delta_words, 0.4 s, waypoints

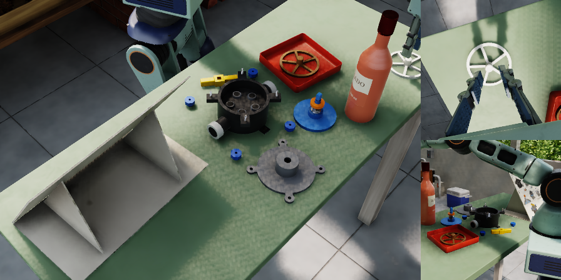R 555 920 1110, 0 100 -1, -70 0 -71, 36. Camera 992, 0 77 64, 100 0 0

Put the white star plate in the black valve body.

R right 4 down 38 away 2 tipaway 0
